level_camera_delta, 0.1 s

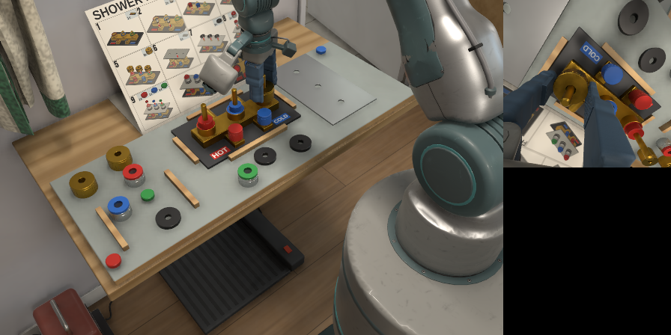R -12 690 873, -1 100 0, -48 0 -88, 50. Camera 773, -3 73 68, 100 4 0

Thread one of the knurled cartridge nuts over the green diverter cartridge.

R495500502500523500490
